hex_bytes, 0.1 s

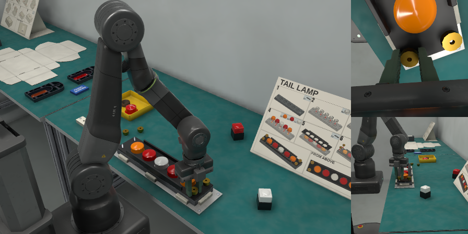R 41 845 845, 0 100 0, 89 0 46, 25. Base. Camera 902, -1 55 83, 100 2 0

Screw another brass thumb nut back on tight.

8008008008017FFAB4FF8800800800
